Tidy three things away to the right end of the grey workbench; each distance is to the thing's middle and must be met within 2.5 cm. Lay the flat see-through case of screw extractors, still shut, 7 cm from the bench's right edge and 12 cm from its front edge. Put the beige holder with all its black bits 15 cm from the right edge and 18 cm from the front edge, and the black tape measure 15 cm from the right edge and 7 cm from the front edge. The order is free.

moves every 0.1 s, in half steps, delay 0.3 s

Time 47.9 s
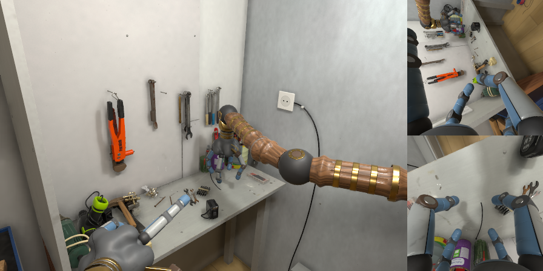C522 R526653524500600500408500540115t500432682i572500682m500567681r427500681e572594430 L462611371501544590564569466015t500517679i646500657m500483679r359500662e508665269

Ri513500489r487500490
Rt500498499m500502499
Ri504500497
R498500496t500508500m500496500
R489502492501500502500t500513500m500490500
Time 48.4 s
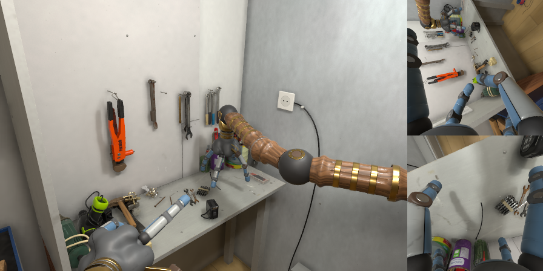C522 R526653524500600500408500540195t500391679i642500661m500609679r358500661e572594430 L462611371501544590564569466015t500517679i646500657m500483679r359500662e508665269

R476504486t500512500m500488500
R462508480504500503500t500509500m500489500
R450512475505500504500t500506500m500489500
R443514470503500505500m500489500
R443512470503500505500t500504500m500489500
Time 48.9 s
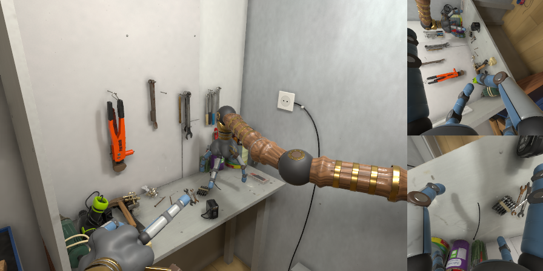C522 R523654522499600500409499540179t500402679i646500657m500601679r354500658e572594430 L462611371501544590564569466015t500517679i646500657m500483679r359500662e508665269

R451510472t500506500m500489500
R461508478502500504500t500508500m500489500
R474506487t500508500m500489500e505490504
R485504490502500504500t500508500m500489500
Rt500507500m500489500
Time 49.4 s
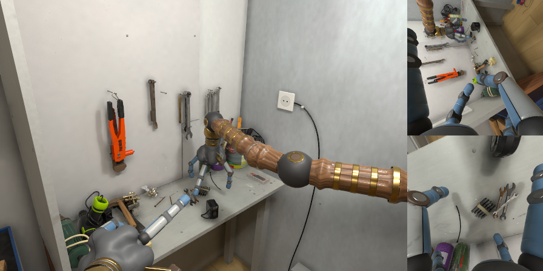C522 R507658515497600503409496541155t500410679i646500658m500585679r354500658e571595428 L462611371501544590564569466015t500517679i646500657m500483679r359500662e508665269

Rt500508500m500488500
Rt500508500m500488500
Rt500508500m500488500
Rt500509500m500488500
Rt500511500m500489500
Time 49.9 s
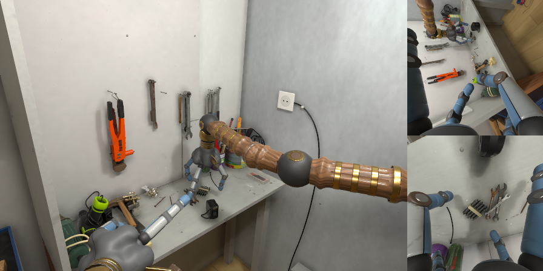C522 R503659513495600505409494541127t500422679i646500658m500568679r354500658e570594427 L462611371501544590564569466015t500517679i646500657m500483679r359500662e508665269

Rt500512500m500494500
Rt500512500m500495500
Rt500512500m500495500
R502508499t500513500m500494500
R500520500t500513500m500494500
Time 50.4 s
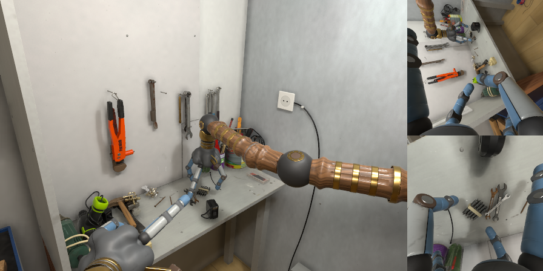C522 R503659513495600504409493541095t500437679i646500658m500552679r354500658e570594426 L462611371501544590564569466015t500517679i646500657m500483679r359500662e508665269

R503530501t500506500m500495500
R503532501m500498499
R504528498t500504499i498500502m500492498r501500501
R504520498t500502500i500500499m500499500r500500499
R504510498
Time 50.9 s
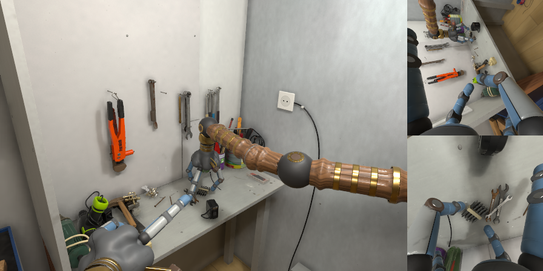C522 R502663513495600504409494540070t500456679i646500658m500545679r354500658e571596428 L462611371501544590564569466015t500517679i646500657m500483679r359500662e508665269

R504502500
Ri505500496r495500496
Ri505500496r495500496
Rt500502500m500498500
Rt500508500i502500498m500492500
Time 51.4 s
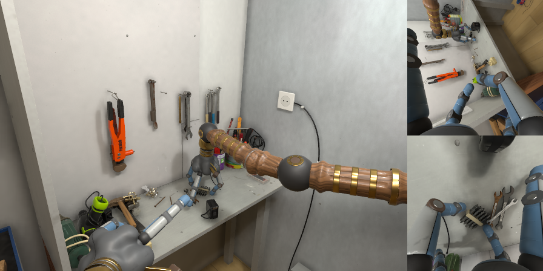C522 R502668513495600504409494540065t500458679i642500661m500542679r359500662e571598428 L462611371501544590564569466015t500517679i646500657m500483679r359500662e508665269

Rt500512500m500488500
Rt500512500m500488500
Rt500502499m500496498
Rt500506497i496500503m500490495r503500502
Rt500511494i493500506m500482491r506500505
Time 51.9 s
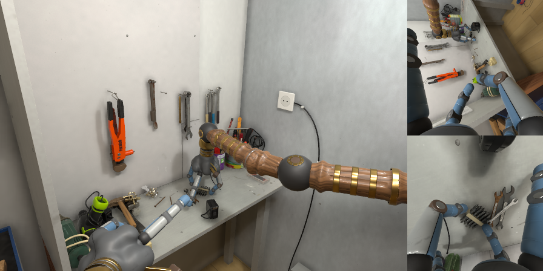C522 R502669513495600504409494541053t500465679i646500658m500537679r354500658e572598428 L462611371501544590564569466015t500517679i646500657m500483679r359500662e508665269

Rt500515493i492500506m500479490r508500506
R504496498i492500506m500481491r508500506
R504486498i492500506r508500506
R504474498i492500505r508500506
R504464498i492500505r508500505
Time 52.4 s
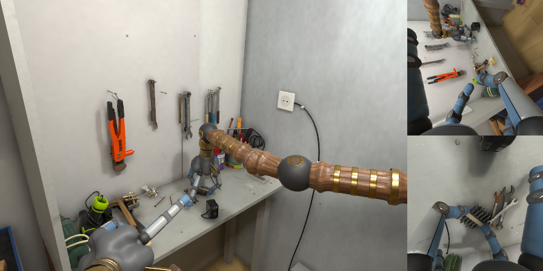C522 R502669513495600504409494540042t500469678i640500662m500531677r359500662e572598428 L462611371501544590564569466015t500517679i646500657m500483679r359500662e508665269

R504458498i492500505r508500505
R504462500i492500505r508500505
R504472500i492500505r508500505
R504486500i491500504r509500505
hold
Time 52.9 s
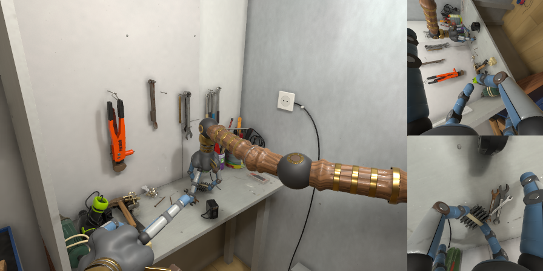C522 R502662513495600504409493540042t500469678i628500670m500531677r371500670e571596427 L462611371501544590564569466015t500517679i646500657m500483679r359500662e508665269

Ri495500502r505500502
hold
R506496499i498500501r503500501
R516496505498506501500
R530496513498512501500
R546494525500518500500
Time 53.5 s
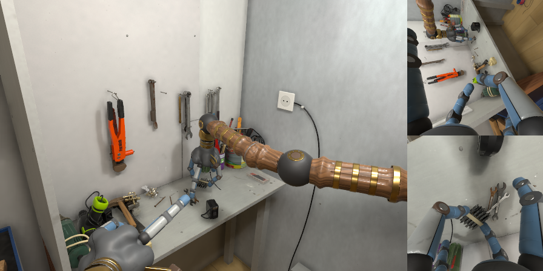C522 R502659513495600504409494541042t500469678i617500676m500531677r383500676e571594428 L462611371501544590564569466015t500517679i646500657m500483679r359500662e508665269

R558492532501522502500e499504503
R572490540501528502500e501502506
R580490547500532500500e510504518
R584494554500528500500e515504531
R584496562500518500500e522502540
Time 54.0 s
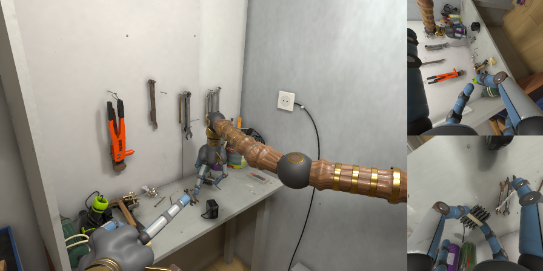C522 R511658518495600505415493552042t500469678i616500677m500531677r384500677e570595426 L462611371501544590564569466015t500517679i646500657m500483679r359500662e508665269

R582498567499508498500e532500555
R578502569e539498563
R568512563e540504556
R556522552e537510546
R534532529e525516530
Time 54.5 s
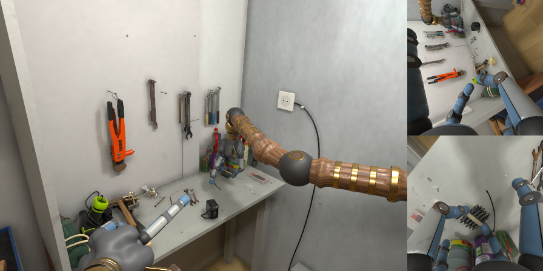C522 R533657534495600505428493569042t500469678i615500677m500531677r384500677e574596434 L462611371501544590564569466015t500517679i646500657m500483679r359500662e508665269

R514538508e513518511
R504534498
R501526497
R502512499
Rt500515493m501482492
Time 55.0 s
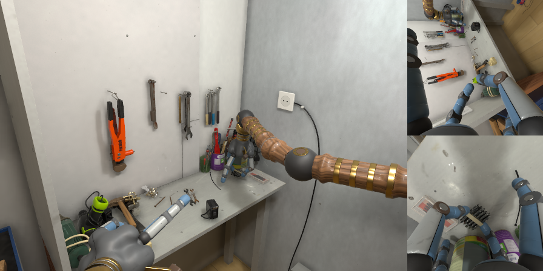C522 R545665546496600505428494569042t500469678i615500677m499531677r384500677e581599443 L462611371501544590564569466015t500517679i646500657m500483679r359500662e508665269

hold
hold
hold
hold
R502500499t500508497m500489496
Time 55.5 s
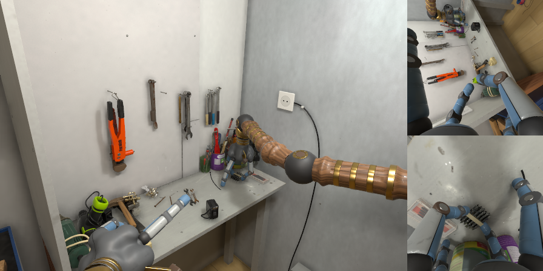C522 R545668546496600505428493569042t500470678i615500677m500531678r384500677e581601443 L462611371501544590564569466015t500517679i646500657m500483679r359500662e508665269

Rt500501500m500499500
Rt500499500m500501500
Rt500498499m500501499
Rt500498499m500501499
Rt500498500m500502500
Rt500492501i511500494m500508500r489500494
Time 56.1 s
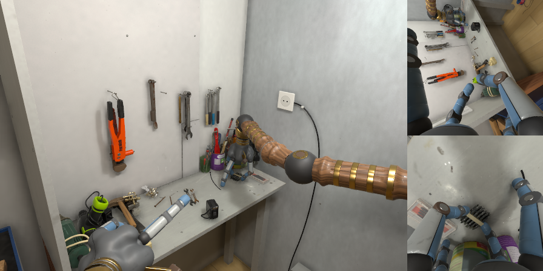C522 R545669546496600505428493569045t500469679i615500677m500533679r384500677e581601443 L462611371501544590564569466015t500517679i646500657m500483679r359500662e508665269

Rt500491501i520500489m500509500r483500491
Rm500507500r483500490
Rt500495500i515500491r484500490
Ri512500491r486500490
Rt500497501i510500492r489500492
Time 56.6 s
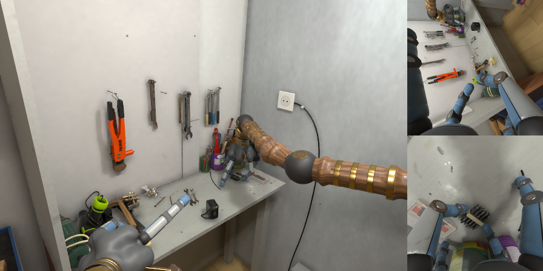C522 R545669546496600505428493569058t500462678i624500673m500539678r376500673e581601443 L462611371501544590564569466015t500517679i646500657m500483679r359500662e508665269

Ri507500494r493500494
Rt500498501i504500497
R504492498i502500498r498500498
R504476498
R501456497t500501500
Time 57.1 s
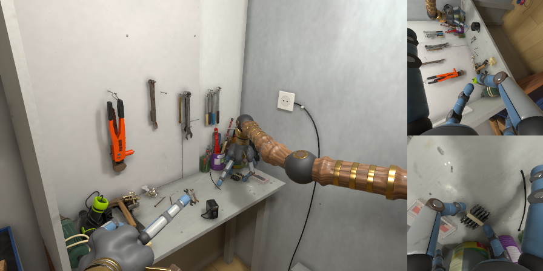C522 R545668546496600505428493569065t500457679i644500659m500542678r356500660e581601443 L462611371501544590564569466015t500517679i646500657m500483679r359500662e508665269

R500438496i504500496
R495432482500496500500i505500496
R486438462500488500500
R476456443499478498500i505500496e470484457
R467478427498470496500i501500498e467496447
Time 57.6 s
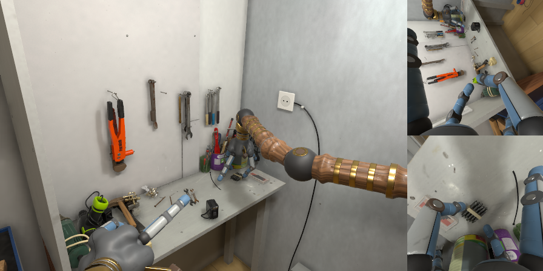C522 R544660545496600505428493569066t500457679i641500662m500542678r355500658e580597442 L462611371501544590564569466015t500517679i646500657m500483679r359500662e508665269

R464494417498466496500e467512439
R464500413498464496500i501500499e468516433
R464498413498464496500i505500496
R462498414498466496500i505500496
R463500415498466496500
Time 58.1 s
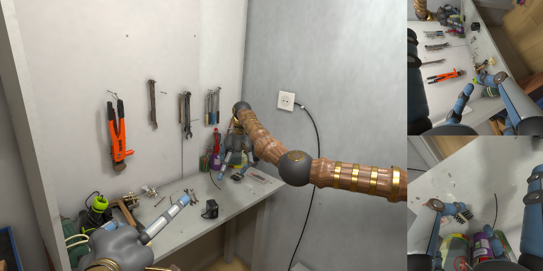C522 R537650529495600504414494551066t500457679i643500660m500542678r355500658e571596427 L462611371501544590564569466015t500517679i646500657m500483679r359500662e508665269

R464498413498464496500e481510440
R462498414498464496500e484508438
R462498414498466496500e488510440
R465498414498466496500e490510444
R464498417498466496500e490498444
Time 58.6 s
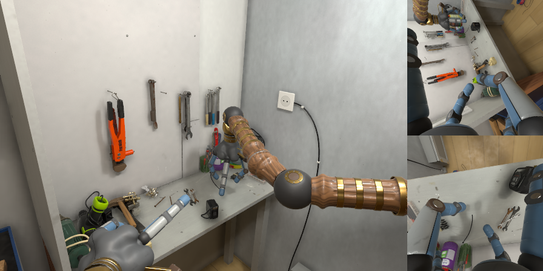C522 R526650505497600502402496518066t500457679i645500658m500542678r355500658e563600407 L462611371501544590564569466015t500517679i646500657m500483679r359500662e508665269

R468498424499470498500e488482445
R474496435497474499500e493484454
R479496450499480498500e496492468
R485498465499486498500e499502482
R493498479499492498500e500504496
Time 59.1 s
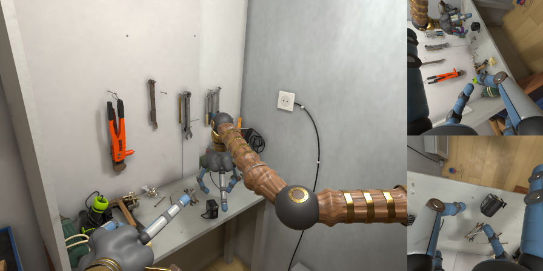C522 R515649481499600501401499486066t500457679i645500659m500542678r355500658e560600388 L462611371501544590564569466015t500517679i646500657m500483679r359500662e508665269

Re501502502
R501498497498500501500
hold
hold
R502514499500498500500t500504500i501500499m500496501
